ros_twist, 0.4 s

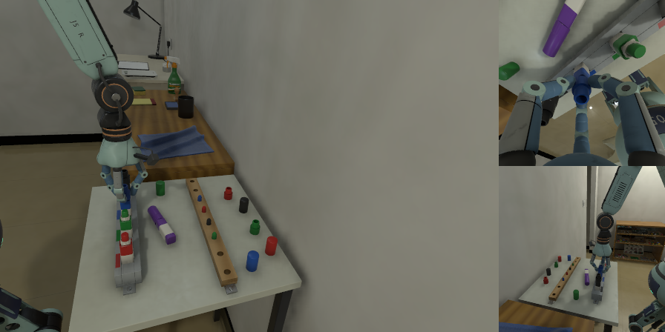R 338 42 101, 1 -1 -100, -93 -36 -1, 21, tips 0 -18 146, 16 9 146, -17 9 146. Base. Camera 375 -611 519, 36 81 -46, 93 -35 11

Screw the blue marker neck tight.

twist: {linear: {x: -0.001, y: 0.001, z: 0.000}, angular: {x: 0.01, y: 0.00, z: 1.05}}
gripper: {position: 0.030}
thumb: {thumb_x: 0.000, thumb_y: -0.027, thumb_z: 0.005}
index: {index_x: 0.029, index_y: 0.015, index_z: 0.009}
middle: {middle_x: -0.026, middle_y: 0.019, middle_z: 0.007}
cmd_vel: {linear: {x: 0.000, y: 0.000}, angular: {z: 0.000}}
